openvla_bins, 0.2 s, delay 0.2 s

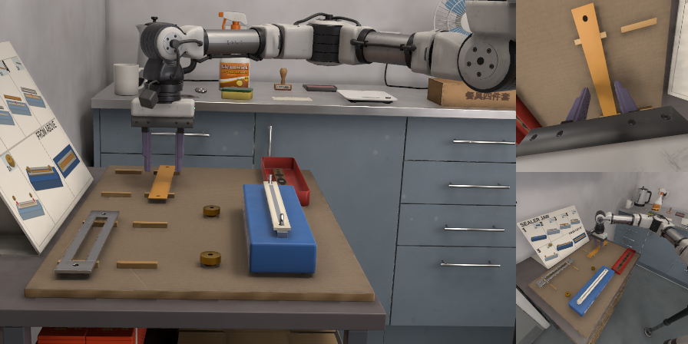R -176 -14 1316, -3 97 23, -100 -2 -6, 45. Base. Camera 349, 4 -97 -23

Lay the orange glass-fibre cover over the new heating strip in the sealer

128 132 129 128 128 128 104 128 128 128
